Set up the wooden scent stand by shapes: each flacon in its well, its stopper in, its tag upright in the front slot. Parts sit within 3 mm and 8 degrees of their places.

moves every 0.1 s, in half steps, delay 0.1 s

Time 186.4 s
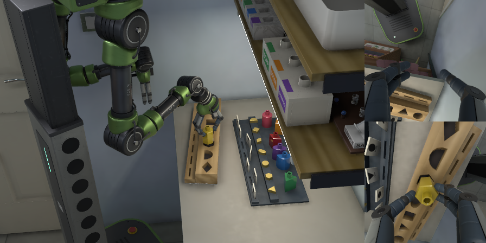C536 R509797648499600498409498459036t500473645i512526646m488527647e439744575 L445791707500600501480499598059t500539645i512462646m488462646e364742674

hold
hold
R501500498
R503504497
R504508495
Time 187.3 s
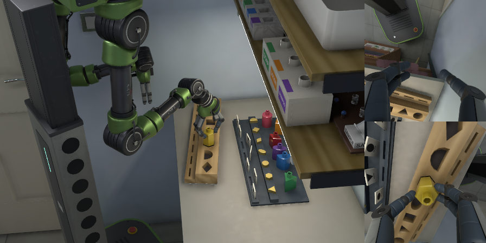C536 R510799647499600499409499459036t500473645i512526646m488527647e439744575 L445791707500600501480499598059t500539645i512462646m488462646e364742674

R498512499
R498512499
R498512499
R499512497
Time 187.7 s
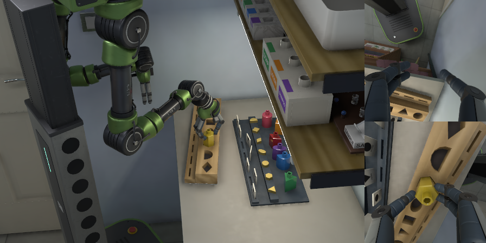C536 R510801647499600499409499459036t500473645i512526646m488527647e439744575 L445791707500600501480499598059t500539645i512462646m488462646e364742674

R499512497
R499508497
R498504499
hold
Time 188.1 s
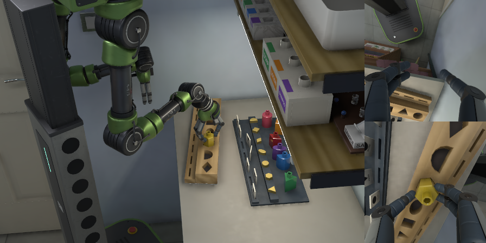C536 R510803647499600499409499459036t500473645i512526646m488527647e439744575 L445791707500600501480499598059t500539645i512462646m488462646e364742674

hold
R498502499t500507499i500495499m500494499
Rt500501500i500500501m500500501
Rt500498500i500502500m500502500
Rt500497500i500503500m500503500
Rt500496500i500504500m500504500
Rt500496500i500504500m500504500
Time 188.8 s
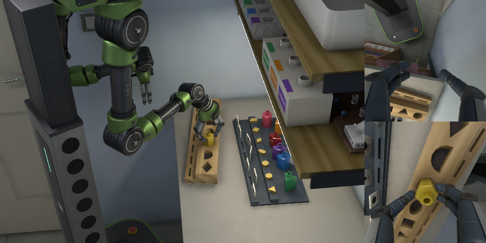C536 R510803647499600499409499459040t500471645i512528647m488529647e439744575 L445791707500600501480499598059t500539645i512462646m488462646e364742674

hold
Ri500502500
hold
hold
R498490499
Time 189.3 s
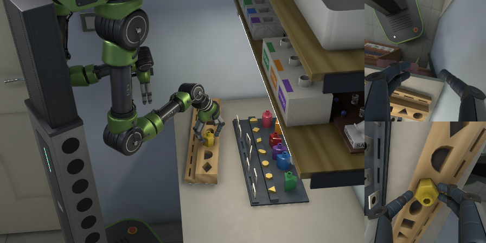C536 R510804647499600499409499459048t500467645i512532647m488532647e439744575 L445791707500600501480499598059t500539645i512462646m488462646e364742674

R498476499
R503460499
R506446500
R525446501500502500500
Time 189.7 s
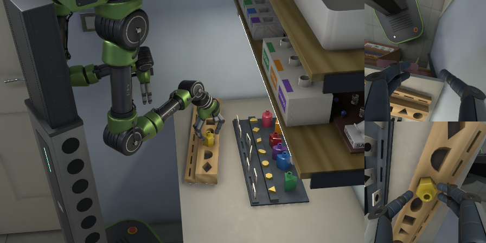C536 R510800647499600499409499459048t500467645i512532647m488532647e439744575 L445791707500600501480499598059t500539645i512462646m488462646e364742674

R554454503500504500500
R585468505500506500500
R611478506500508500500
R623488506501510498500
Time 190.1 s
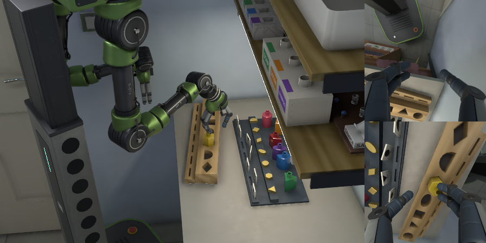C536 R520792648499600500408499461048t500467645i512532647m488532647e443745580 L445791707500600501480499598059t500539645i512462646m488462646e364742674

R630492506501512498500
R630496506501512498500
R630496506501512498500
R630498506499512497500
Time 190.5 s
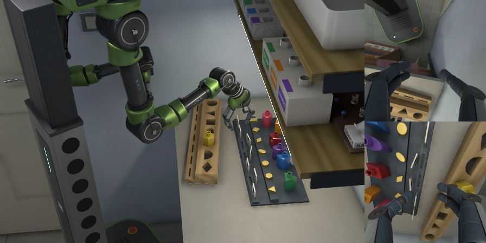C536 R542792649499600500405499468048t500467645i512532647m488532647e455745591 L445791707500600501480499598059t500539645i512462646m488462646e364742674

R630498506499512497500
R625504507499512497500
R614512507501510498500
R596526505501510498500
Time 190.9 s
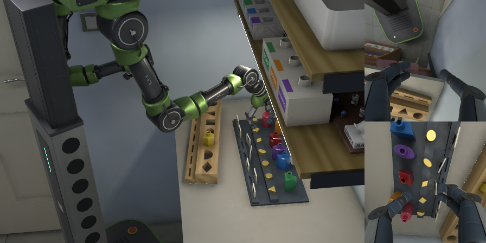C536 R564792651499600500403499474048t500467645i512532647m488532647e472741601 L445791707500600501480499598059t500539645i512462646m488462646e364742674

R571536504
R544540501501504496500
R521534501
R506524500501502498500
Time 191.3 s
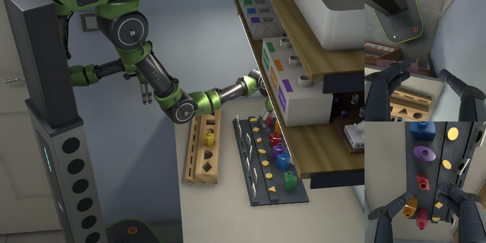C536 R576798651499600500402499478048t500467645i512532647m488532647e483736605 L445791707500600501480499598059t500539645i512462646m488462646e364742674

hold
hold
hold
hold
R498512499501498498500t500501500i500498499m500498499
